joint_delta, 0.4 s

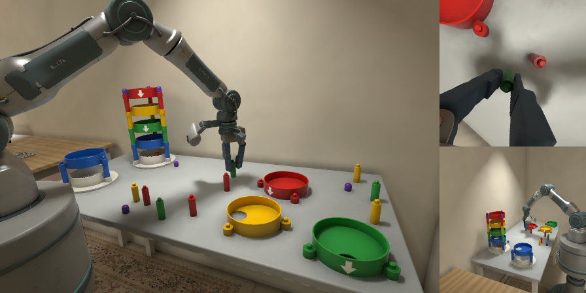R joints 29 52 82 0 46 -73, 596 -314 65, 0 0 -100, -70 72 0, 20. Torso joints 94. Base. Camera -180 -664 397, 86 43 -28, 43 -90 -6

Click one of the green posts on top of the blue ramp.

R422398633500472588480 B500500500
